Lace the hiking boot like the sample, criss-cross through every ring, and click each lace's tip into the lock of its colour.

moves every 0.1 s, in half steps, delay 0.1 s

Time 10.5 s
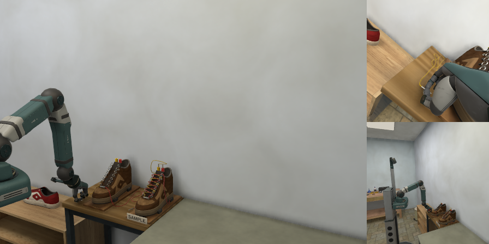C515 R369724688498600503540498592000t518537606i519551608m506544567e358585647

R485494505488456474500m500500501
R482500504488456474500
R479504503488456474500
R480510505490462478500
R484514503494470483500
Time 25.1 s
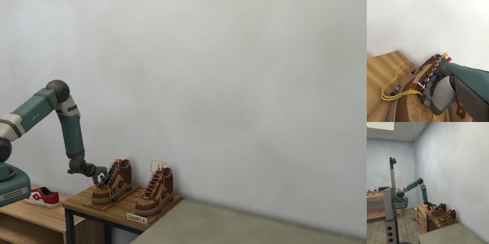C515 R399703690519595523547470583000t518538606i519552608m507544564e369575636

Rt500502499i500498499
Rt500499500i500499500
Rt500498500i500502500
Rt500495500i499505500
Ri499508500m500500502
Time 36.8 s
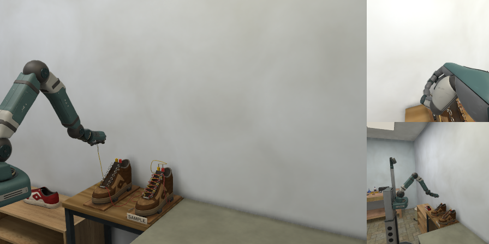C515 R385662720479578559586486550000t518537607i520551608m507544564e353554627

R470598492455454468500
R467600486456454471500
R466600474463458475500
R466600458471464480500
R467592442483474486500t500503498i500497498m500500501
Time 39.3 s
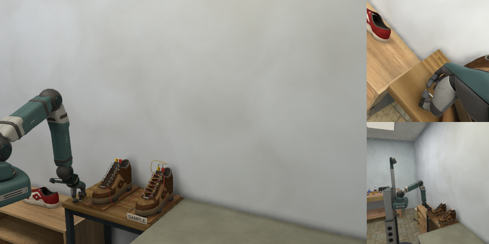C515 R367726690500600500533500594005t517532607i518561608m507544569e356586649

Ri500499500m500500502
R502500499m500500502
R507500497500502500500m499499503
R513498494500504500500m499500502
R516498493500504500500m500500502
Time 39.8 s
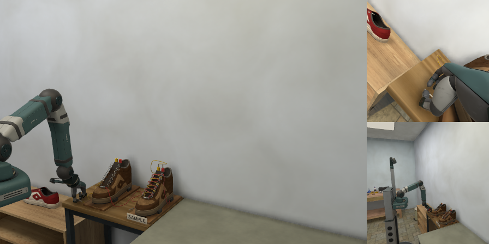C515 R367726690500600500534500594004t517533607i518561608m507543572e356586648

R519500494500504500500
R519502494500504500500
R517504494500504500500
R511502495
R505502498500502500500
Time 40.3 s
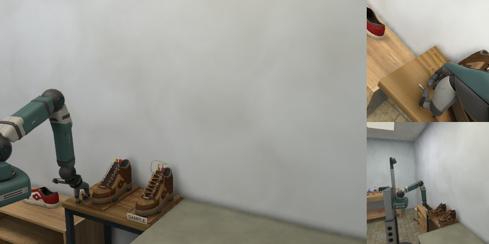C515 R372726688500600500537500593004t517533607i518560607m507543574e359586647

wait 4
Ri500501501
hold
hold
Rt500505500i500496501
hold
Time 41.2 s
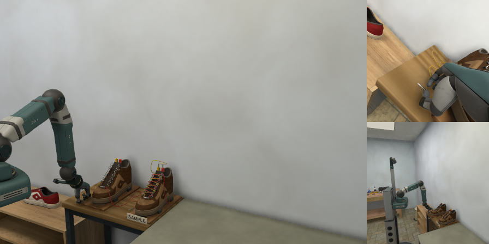C515 R372726688500600500538500593004t517533607i518560607m507543574e360586647

Ri500495500
R499502498i501495500
Rt500501500i501495500
Rt500501500i501495500
Rt500503500i500497500
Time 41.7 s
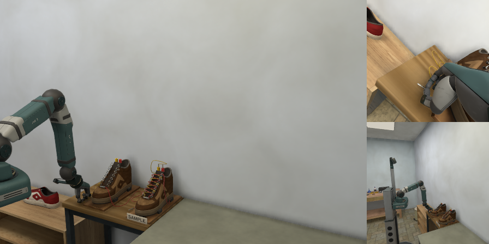C515 R372726688500600500538500593000t518538607i519553608m507543574e360586647

Rt500500499i500499499
Rt500504498i500496498m500500497
hold
Ri501496498m500500497
Rm500500497
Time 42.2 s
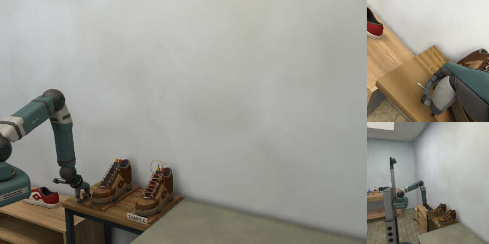C515 R372726688500600500538500593000t517538606i519553608m507544571e360586647

Rm500500497
Rm500500497
hold
Rm500500497
hold
hold
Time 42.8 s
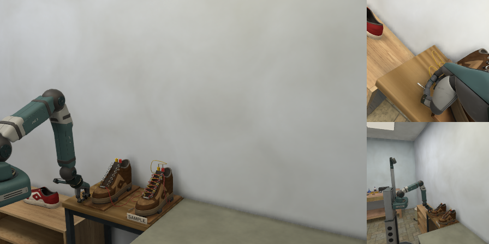C515 R372726688500600500538500593000t518539606i519553608m507544566e360586647

Rm500501498
R502484499501508506500
R504448500498524516500
R509432505498540529500
R514444507498556538500
R518462510495566542500
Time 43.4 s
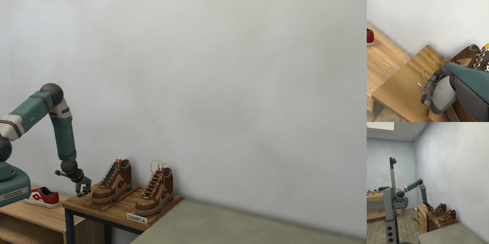C515 R373717688488599500552506585000t518539606i519553608m507545564e359578643

R518472511495570542500
R518474511496572539500
R518476510495572537500
R517476508492572536500
R517476508491574533500
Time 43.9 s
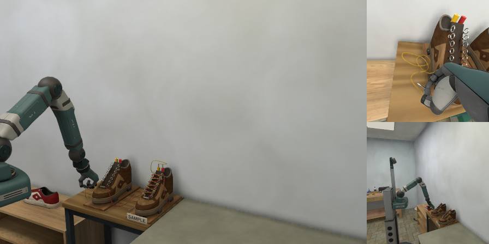C515 R376708692456589516586536537000t518539606i519553608m507545564e360571639

R517476508490576531500
R515474509489576529500
R513474509487576525500
R510474508486578522500
R510476508485578520500
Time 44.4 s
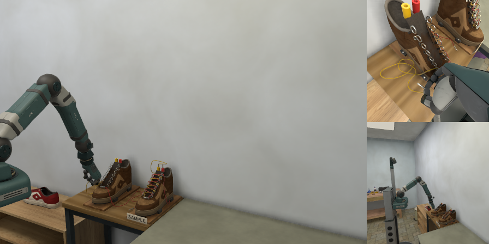C515 R379701695453578541575560473000t518539606i519553608m507545564e360569637

R512476508483578516500
R517480503482578513500
R519484498481580511500
R525490491479580507500
R530498484478578505500
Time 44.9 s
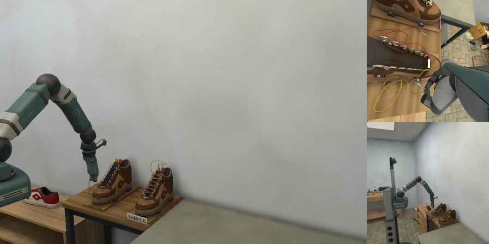C515 R384696697479581555526559424000t518539606i519553608m507545564e359569637

R538506476479576503500
R545508473480570500500
R544514480485552500500
R534522498493528499500
R519520509
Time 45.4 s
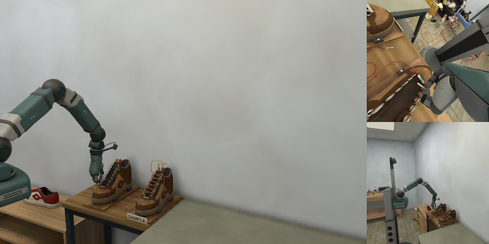C515 R396697691510590543471544415000t518539606i519553608m507545564e365575639

hold
hold
hold
hold
hold
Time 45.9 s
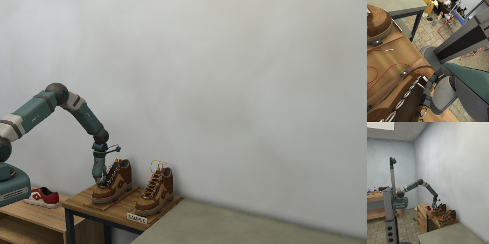C515 R398700692512590542468543416000t518539606i519553608m507545564e367578640

hold
hold
R507500497500502500500
R515502493
R518502492500504500500
R517502494500504500500
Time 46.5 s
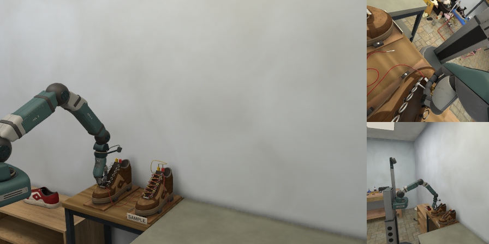C515 R400700691513590542467543416000t518539606i519553608m507545564e367579640

R515504495500504500500
R515504495500504500500
R512502497
R504500500
hold
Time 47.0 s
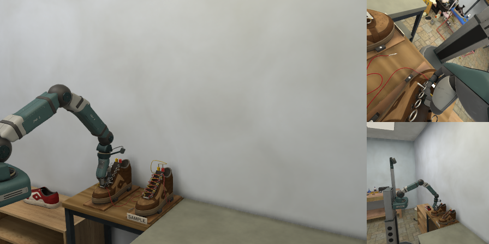C515 R404701690514590541464543417000t517539606i519553608m507545564e370580639

Rt500503498m500500501
Rt500502499i500497499m500500502
Rm500499503
Ri500497498
Rt500500499i500500498m500500502
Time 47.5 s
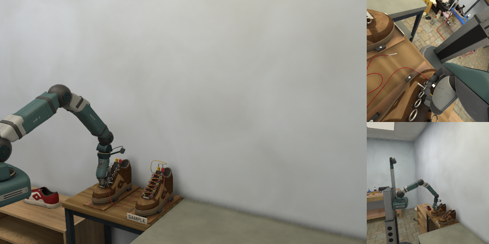C515 R404701690514590541464543417000t517539606i519553609m507544566e370580639

Rt500497500i499505499m499501504
Rt500495500i499508500m499500505
Rm500501504
Ri499505500m500500502
Ri500502500m500500502
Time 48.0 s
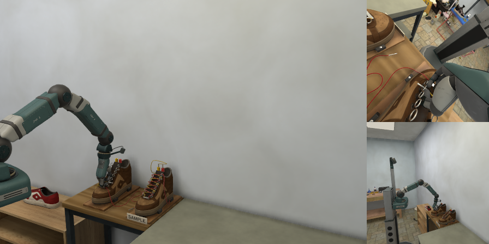C515 R404701690514590541464543417003t517534606i518560608m506544572e370580639

hold
hold
R500498500m500500501
R499496503i500499500
R499496503
hold
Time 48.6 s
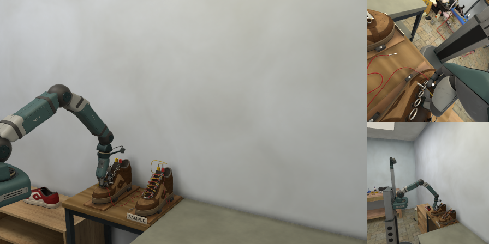C515 R404700690514590541464543417004t517533606i518561608m506544574e370580639

hold
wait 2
R502484490498502501500
R507470481
R521482484495504504500
R533508492492506506500
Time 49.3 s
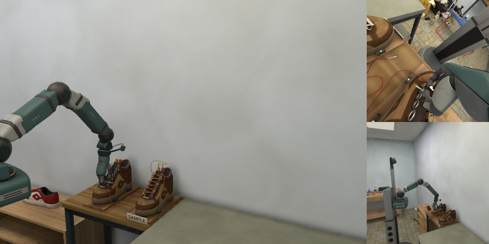C515 R405696688514590540463542417004t517533606i518560608m506544574e370577637

R528528503
R511532510498502501500
R499518507
R499506503
hold
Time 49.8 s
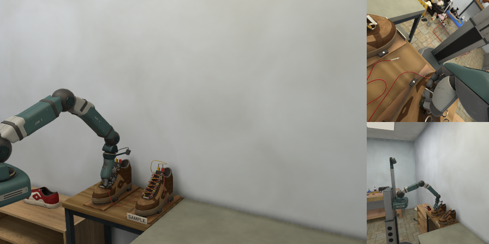C515 R409702689513592536460538417004t518533606i518560608m506544574e373584639

hold
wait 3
Rt500504500i500495500
hold
Rt500504500i501495500
Ri501495500
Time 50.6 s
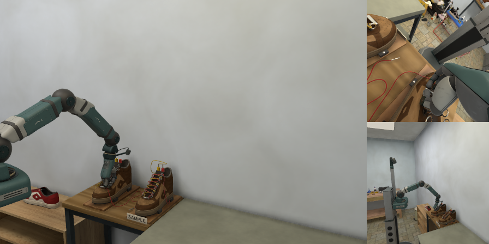C515 R410702689513592537460539417000t518536606i518557608m506544574e373584639

Rt500502500i501495500
hold
Rt500499499i500499499
Rt500501498i500498497m500500497
hold
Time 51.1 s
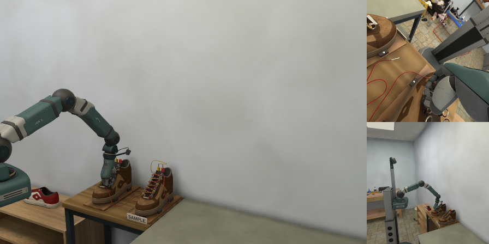C515 R410702689513592537460539417000t518537607i519553609m506544574e373584639

Rt500504498i500496498m500500497
Rm500500497
Rm500500497
Rm500500497
R507498497500502500500m500500497
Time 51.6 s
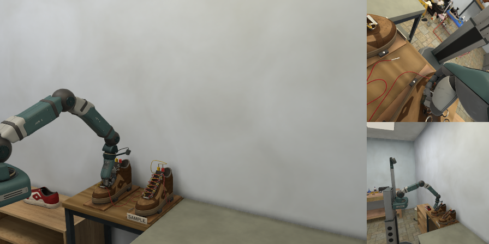C515 R410702689513592537460539417000t517537606i519552607m506544569e373584639

R523496487500506500500m500500497
R536484482505504498500
R544464480516494493500
R538440483527482486500
R528416489538468476500
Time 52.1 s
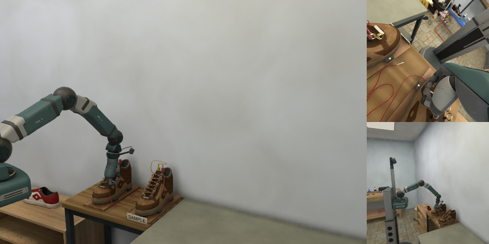C515 R416698686515590541460544419000t517538606i519552607m506544565e376580635

R522404495541458469500
R522400495540456462500
R522402495536458458500t501503499i500498499m500500499
R523400496531458453500t501502499i500499500m500500501
R522396499528460450500
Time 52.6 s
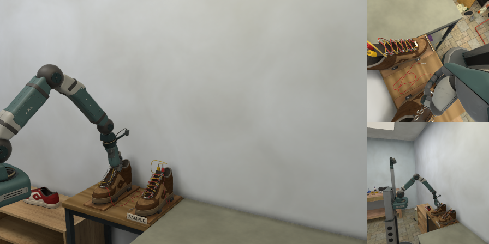C515 R423672685517564575506575434000t517538606i519552607m506544565e368555618

R519386503525462447500m500500502
R514378507521468449500m500500502
R507370510519472450500
R503366512515476451500
R502364514514478452500
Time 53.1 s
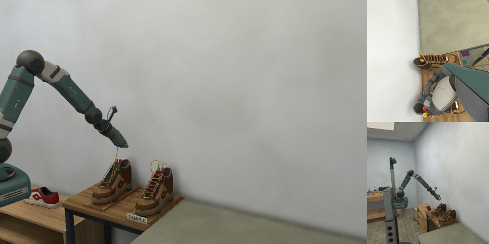C515 R427640687513538591560570462000t518538606i519552608m507544567e356541602

R502364514514480452500t500503499i500497499
R500364515513482450500m500500499
R500364515511484451500i501497498
R500364515511486451500t501504499i501496498m500500498
R500364515510490454500
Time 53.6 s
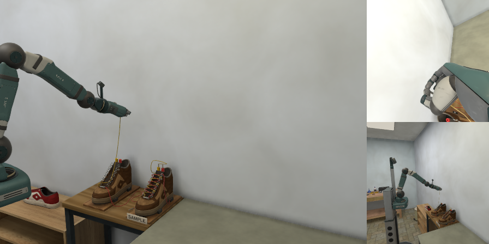C515 R428602690509523597591538482000t518538606i519552608m507544567e344535590

R500364511511492460500m500500498
R499364507509496472500
R500362504506498484500t500502498i500498498
R499360503505500491500t500502499m500500501
R500362500505500496500m500500502
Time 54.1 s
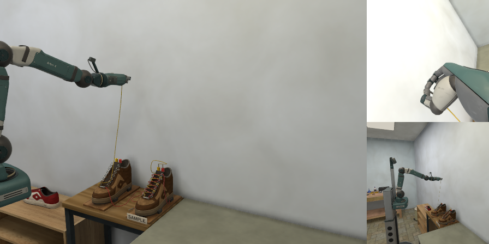C515 R428564693509513599599509490000t518538606i519551608m507544565e337532582

R500362500505500496500t501503499i501497499
R500362500506500495500
R501362502t501504498i501496498m500500499
R503362501505500498500
R502374499505500496500
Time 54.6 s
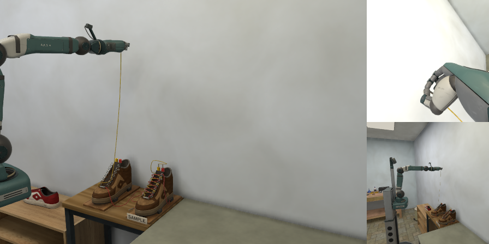C515 R427527693509509599599506490000t518538606i520551608m507544566e334532579

R500394500
R500412500
R500428500502500499500
R502448499
R502476499
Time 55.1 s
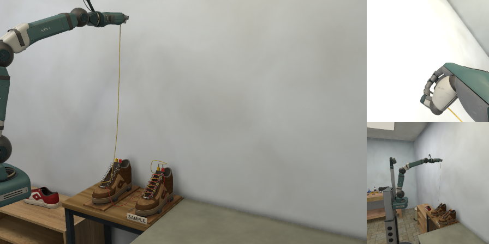C515 R427499693509507599599504490000t518538606i520551608m507544565e339533584

Ri500497498
Rt500502499i500498499
Rm500500501
Rm500500502
hold
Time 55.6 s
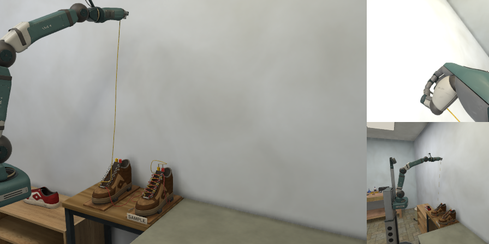C515 R428496693509506599599504490000t518538606i519551608m507544565e340533585

hold
hold
R503558507
R509618516499500503500
R511644519497500503500
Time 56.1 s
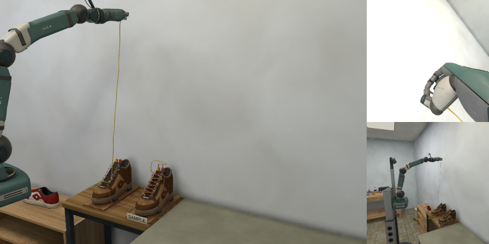C515 R428501694509506599599504490000t518538606i519551608m507544567e339533584

R511644519497498503500
R508644518496498502500
R508642518496498502500t501503499
R509642516495500502500i501497498
R508644514492500501500i501496498m500500499
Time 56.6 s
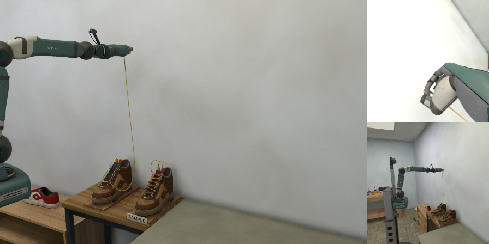C515 R430539699508508599599506491000t518538606i519552608m507544567e338533583

R506642508487498499500t500504498m500500498
R503640503483498497500
R504640498480498496500
R504638498480498496500t501504498m500501499
R503640501479498496500
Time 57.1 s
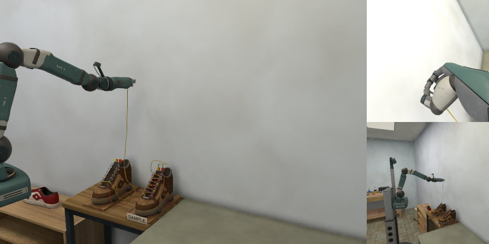C515 R432578700507520598600503492000t518538606i520551608m507544565e345535591

R502640499479496496500
R504640498479496496500
R504640498480496496500
R502640499480496496500
R501640497475494494500
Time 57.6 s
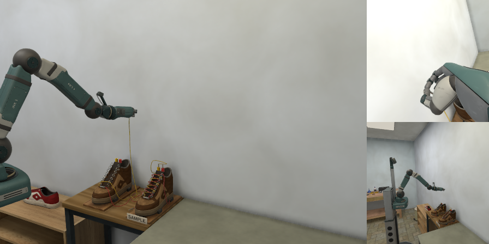C515 R432617700506538592600498495000t518538606i520551608m507545564e356542603

R499634494465490490500
R496630491454484486500
R492618488444476483500
R489608485440470483500
R489600485440466483500
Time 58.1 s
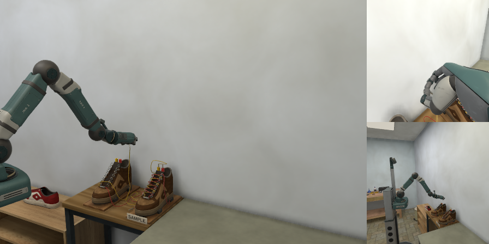C515 R431654698501568573599488511000t518538606i520551608m507545564e368553615

R489602485442462482500
R488604483442458484500
R486606480446456487500
R481604467456462489500i500496497
R475600454465468491500
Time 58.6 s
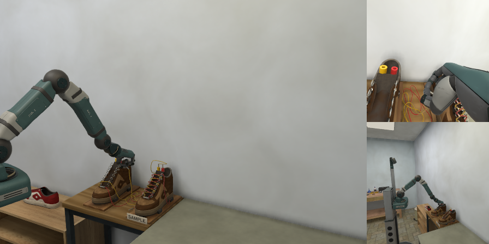C515 R428683691495596526585490551000t518538606i520551608m507545564e374564623

R471592441477478493500t501503499i500497498
R468584433485488496500t501502499i500498498m500499501
R467580432489492496500m500499502
R468580433489492496500i500498499m500499503
R473578440492494497500
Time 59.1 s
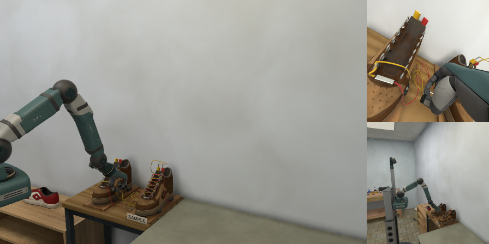C515 R420708675498600505573498568000t518538606i519551608m507544565e380574627

R477572449493496499500
R486556469
R495538489
R501520497
hold
